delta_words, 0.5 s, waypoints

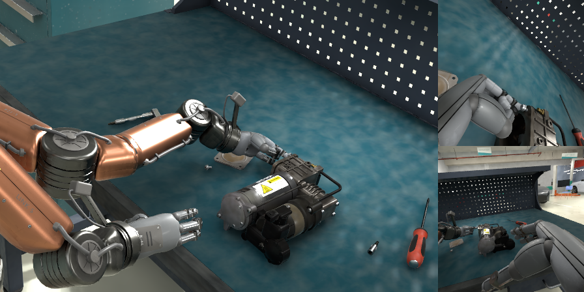R -23 697 866, 2 51 86, 98 -18 8, 81, tips 13 -10 103, 18 89 104, 3 90 105, -11 90 102. L 214 813 1239, 88 18 -44, -32 -47 -83, 0, tips 18 -37 67, 15 -38 104, 5 -37 63, -9 -34 56. Camera 874, 5 54 84, 100 -9 0

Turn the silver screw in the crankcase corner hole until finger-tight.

R right 0 L right 3 up 16 tipaway 0t500499500i499496501m500500500r500500500
